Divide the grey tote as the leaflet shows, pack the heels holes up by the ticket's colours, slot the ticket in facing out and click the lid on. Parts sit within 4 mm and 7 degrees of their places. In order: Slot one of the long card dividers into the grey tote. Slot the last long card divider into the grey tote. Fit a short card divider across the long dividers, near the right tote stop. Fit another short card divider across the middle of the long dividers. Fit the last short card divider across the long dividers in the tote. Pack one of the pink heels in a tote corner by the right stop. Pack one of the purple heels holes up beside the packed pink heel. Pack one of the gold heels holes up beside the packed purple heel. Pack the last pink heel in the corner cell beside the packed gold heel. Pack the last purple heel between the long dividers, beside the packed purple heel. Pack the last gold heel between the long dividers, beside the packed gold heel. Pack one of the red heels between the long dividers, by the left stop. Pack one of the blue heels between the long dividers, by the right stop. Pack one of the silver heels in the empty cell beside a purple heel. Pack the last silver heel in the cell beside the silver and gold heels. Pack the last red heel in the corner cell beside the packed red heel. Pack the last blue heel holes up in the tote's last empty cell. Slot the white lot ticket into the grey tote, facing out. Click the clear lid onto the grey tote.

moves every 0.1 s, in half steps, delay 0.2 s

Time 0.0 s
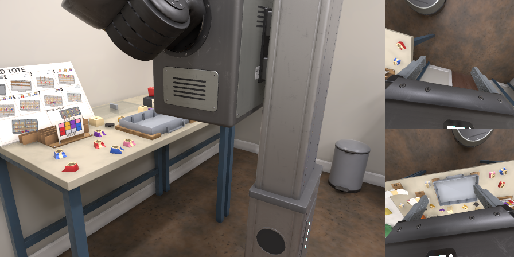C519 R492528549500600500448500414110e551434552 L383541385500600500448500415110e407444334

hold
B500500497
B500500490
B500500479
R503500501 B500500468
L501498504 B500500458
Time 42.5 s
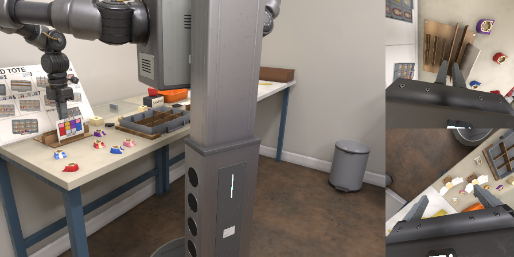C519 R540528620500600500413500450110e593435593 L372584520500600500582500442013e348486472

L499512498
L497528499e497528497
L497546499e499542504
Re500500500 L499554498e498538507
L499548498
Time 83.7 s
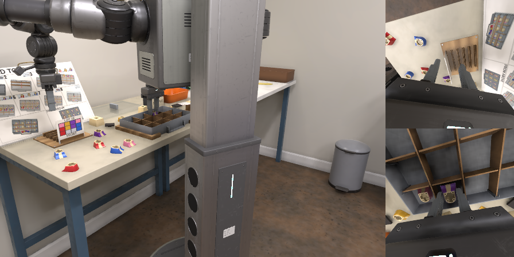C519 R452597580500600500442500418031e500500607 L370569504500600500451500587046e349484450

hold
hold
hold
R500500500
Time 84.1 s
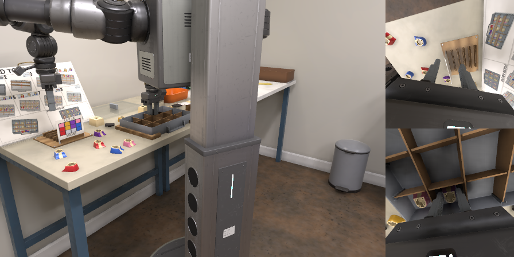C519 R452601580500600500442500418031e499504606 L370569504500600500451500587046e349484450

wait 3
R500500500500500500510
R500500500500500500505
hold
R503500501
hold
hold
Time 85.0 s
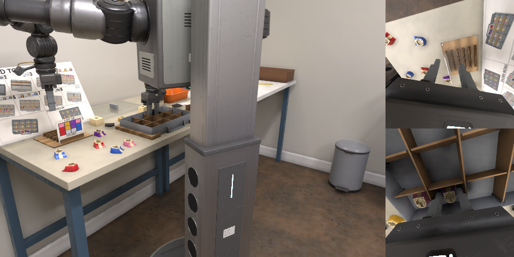C519 R452601580500600500442500418036e499504606 L370569504500600500451500587046e349484450

R500498500
R500484500
R500466500
R500444500
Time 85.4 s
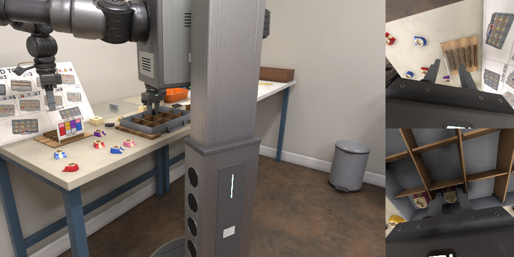C519 R452601580500600500442500418036e500504606 L370569504500600500451500587046e349484450

R501428502
R507430523499492498500
R515446550499484498500
R523466574500476500500
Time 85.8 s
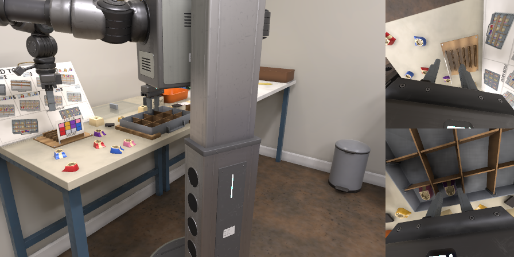C519 R452589581499600500442500418036e502495608 L370569504500600500451500587046e349484450

R526482590500472500500e546470528
R529496600500468500500e548476527
R530502604500466500500e548482525
R530506604500466500500
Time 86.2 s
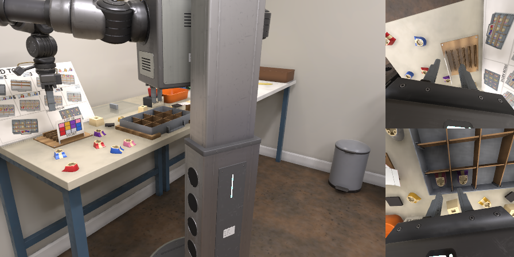C519 R456583593500600500455500411036e508490612 L370569504500600500451500587046e349484450

R531510606502466499500
R528518598502468499500
R525524588500470500500
R519530561500478500500
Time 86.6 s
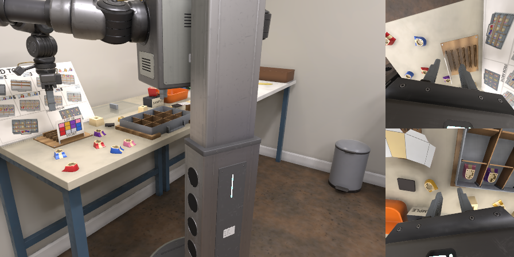C519 R463584617500600500480500402036e518488617 L370569504500600500451500587046e349484450

R511530536
R504520513502496499500
R501508504
hold
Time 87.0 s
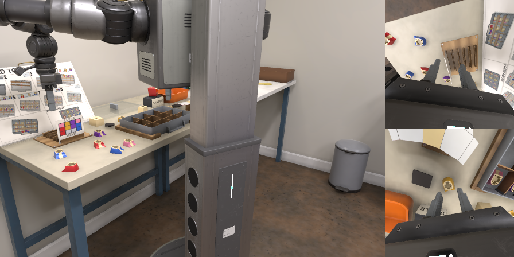C519 R467590628500600500492500400036e519491618 L370569504500600500451500587046e349484450

hold
hold
R502512499500500500510
R502528499
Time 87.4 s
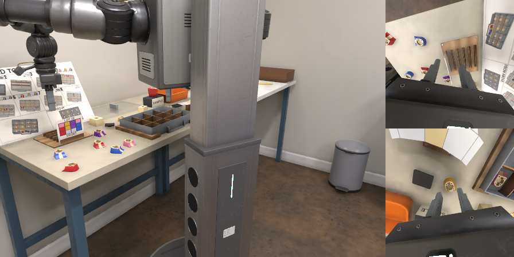C519 R467590628500600500493500400036e519491618 L370569504500600500451500587046e349484450

R501544497
R500548500e492530494
R502542499e491526497
R500530500e496518495
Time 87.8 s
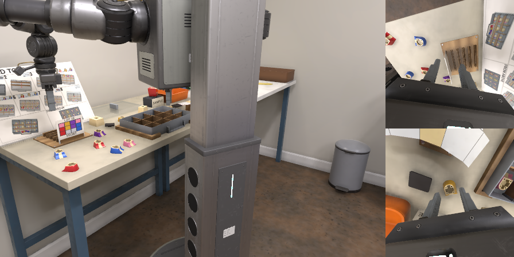C519 R467596628501600500493500400046e519495617 L370569504500600500451500587046e349484450

R499516498e499508496
hold
hold
hold
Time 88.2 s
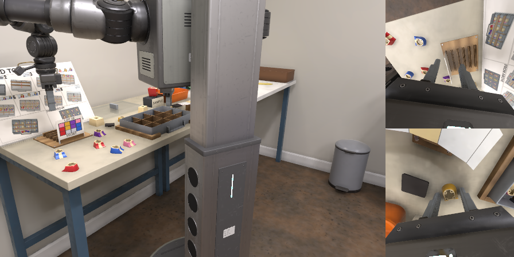C519 R467602628500600500493500400046e517499617 L370569504500600500451500587046e349484450

hold
R503500501500500500480
hold
R500500500
hold
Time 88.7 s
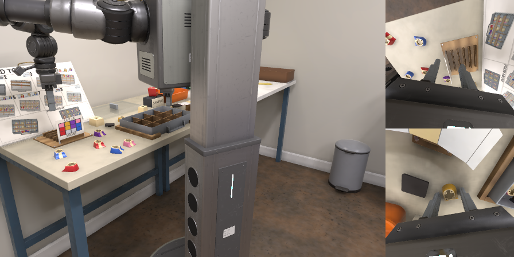C519 R467602628500600500493500400037e517499617 L370569504500600500451500587046e349484450

hold
hold
R500488500500500500494
R500470500
R509448503500498500500
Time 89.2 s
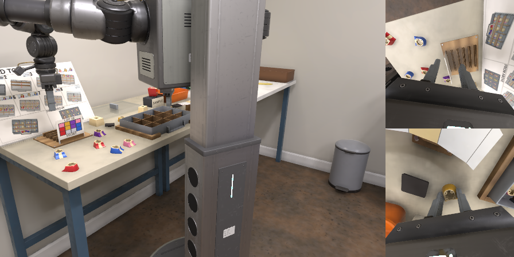C519 R467601628500600500493500400031e517498617 L370569504500600500451500587046e349484450

R523434507500492500500
R545430515500484500500
R570442524498476501500
R592456528498468501500
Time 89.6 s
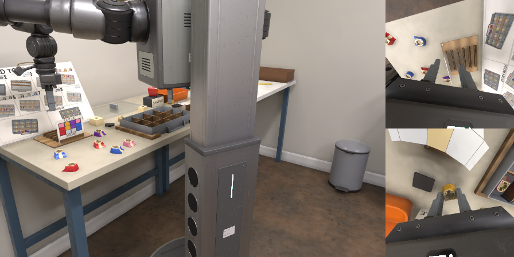C519 R471589629500600501498501400031e524489619 L370569504500600500451500587046e349484450

R604464524500464500500e594454519
R608466517500462500500e598452513
R607464507499462498500
R604466499499462498500
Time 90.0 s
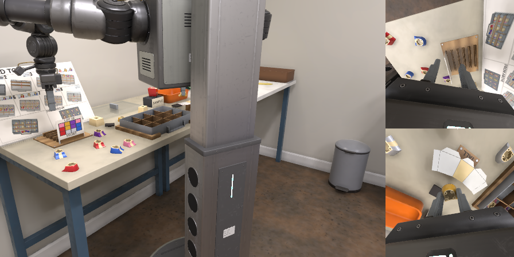C519 R491581634499600500522501402031e543480623 L370569504500600500451500587046e349484450

R599470494499466498500e601486500
R582476495500472500500e589496497
R560482496498480501500
R535488498500488500500
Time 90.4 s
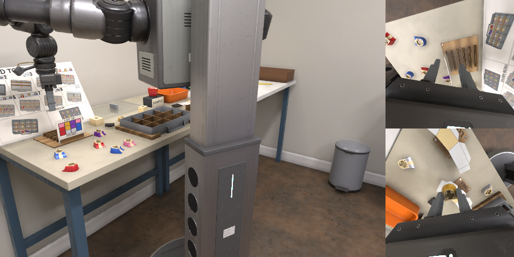C519 R510575633500600500544500410031e563476623 L370569504500600500451500587046e349484450

R514496498499494498500
hold
hold
hold
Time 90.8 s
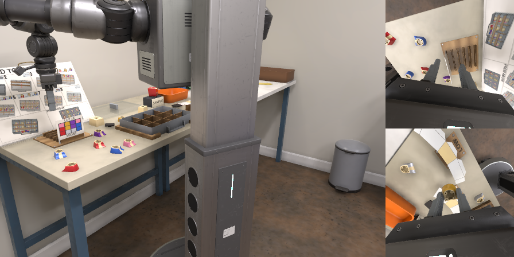C519 R515574632500600500550500413031e568475622 L370569504500600500451500587046e349484450

hold
B500500506
B500500516
B500500529
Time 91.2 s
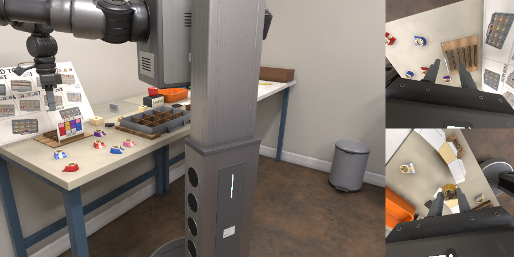C519 R515574632500600500550500413031e567475622 L370569504500600500451500587046e349484450

L499500496 B500500540
R497498499 B500500551
R497498499 L499500496 B500500560
R497498499 B500500567
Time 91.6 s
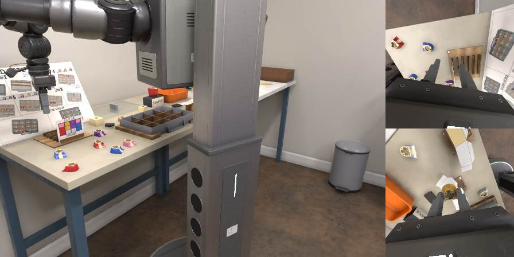C519 R501574632500600500557500418031e557475626 L369569491500600500443500582046e352484439

R497500499 L499500498500498500500 B500500574
B500500578
L501500497 B500500579
B500500580
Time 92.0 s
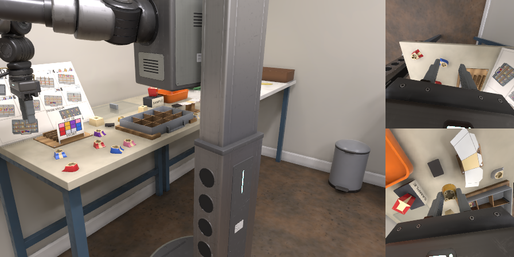C519 R466574627500600500575500433031e519475634 L370569459500600500425500567046e368484401

B500500580
B500500577
B500500573
B500500567
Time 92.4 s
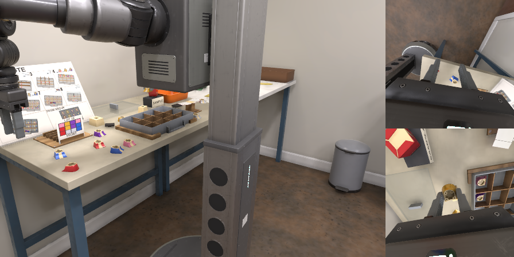C519 R434574613500600500588500452031e484475632 L379569427500600500412500548046e391484371

B500500559
B500500549
L499498503 B500500539
R501500504 B500500529
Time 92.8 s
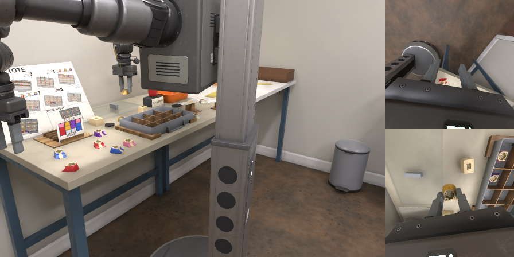C519 R412574598500600500595500468031e458475626 L391569406500600500405500532046e412484352

L499500503 B500500517
R503500503 L499500504 B498500508
B492500509
B481500519
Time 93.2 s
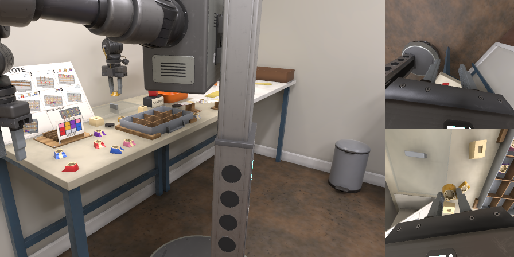C519 R406574593500600500597500474031e450475623 L395569399500600500403500526046e419484347

L505498496 B469499533
R506494494 L510498493 B458498545
B448497556
L507498496 B442497562
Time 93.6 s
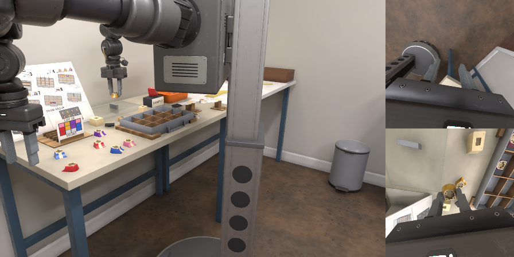C519 R407574584501600499598499481031e450475619 L409569391501600500402501519046e432484341

R500498500 B436496567
B433496571
B431495573
B432495572
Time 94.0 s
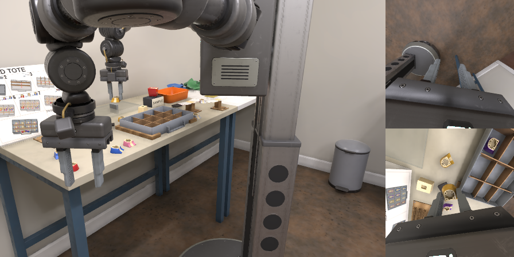C519 R416574556500600500600500502031e450475597 L460569367500600500400500498046e498484323

B436496568
R499502503 B440497561
B447497555
B456498547
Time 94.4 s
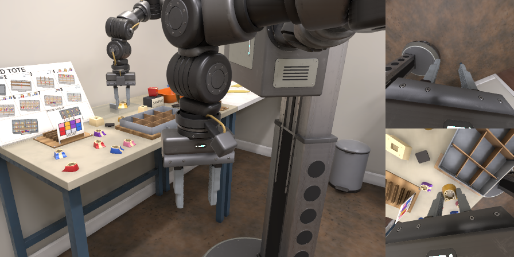C519 R429573533500600500598500520031e454475582 L506569356500600501402500480046e544484320

R496502501 B466498536
L496502499 B478499522
R494504502 B490499510
R493506504 L490502501499502498500
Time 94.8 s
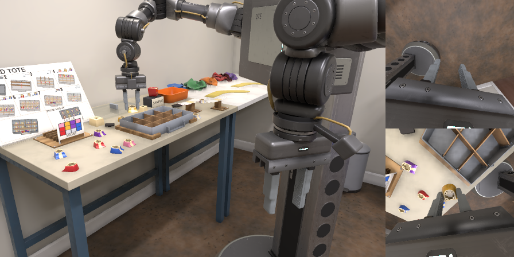C519 R440573520500600500595500532031e459475570 L540568354499600500405499468046e585484323

hold
R498502501 L496500501
hold
hold
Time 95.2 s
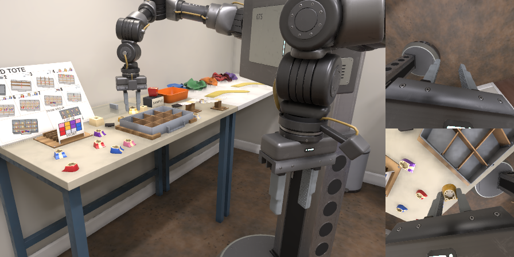C519 R440574520501600500595500533031e460475570 L540569354500600500405500468046e589484324

hold
hold
hold
hold
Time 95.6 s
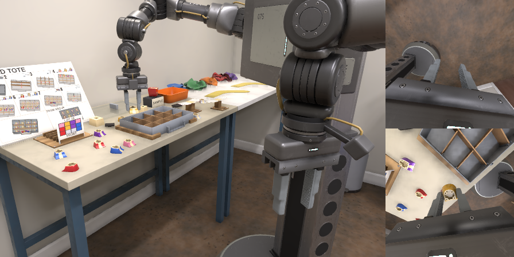C519 R441574520500600500594500533031e460475569 L541569354500600500405500468046e590484324

hold
R502500518500494500500 B500500500
R500504540500484500500
R500508569500474500500e520514565
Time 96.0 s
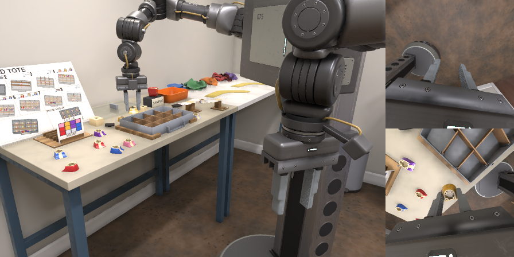C519 R441574520500600500594500534031e460475570 L541569354500600500405500468046e590484324

R501510590500466500500e529520581
R502510602500462500500
R501510604500462500500
R502512600500462500500e544520583
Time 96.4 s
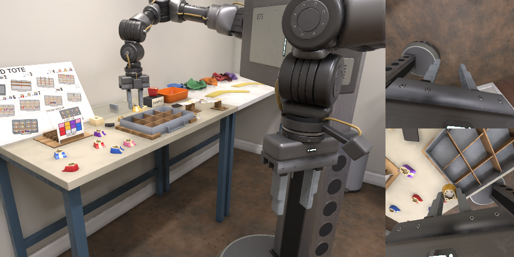C519 R441576537500600500584500554031e466478585 L541569354500600500405500468046e590484324

R502518600502462499500e545528578
R501524596503462501500
R500530588501466502500
R500532561500476500500
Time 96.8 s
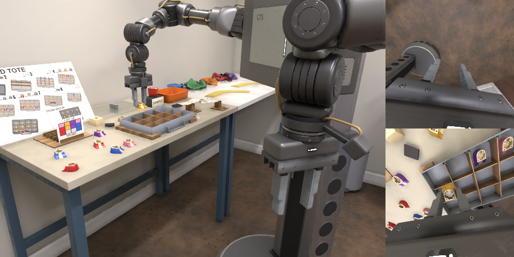C519 R442579557500600500567500574031e475483600 L541569354500600500405500468046e590484324

R502530533500486500500e515526521
R501518510e504520507
Re504512505
R498498501
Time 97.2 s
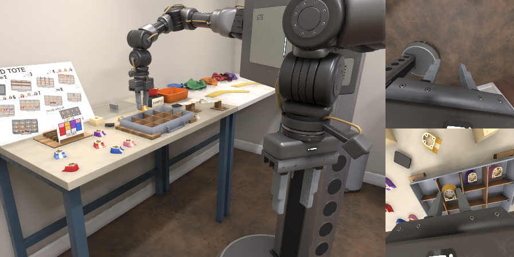C519 R442585566500600500558500581031e479488605 L541569354500600500405500468046e590484324

hold
R500498500
hold
R500504500
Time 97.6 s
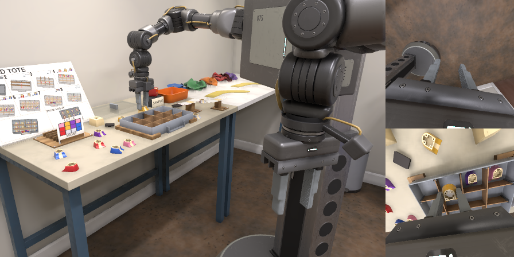C519 R442585566500600500558500581031e479488605 L541569354500600500405500468046e590484324

R498520501
R496538501
R498558501e491538490
R498566501
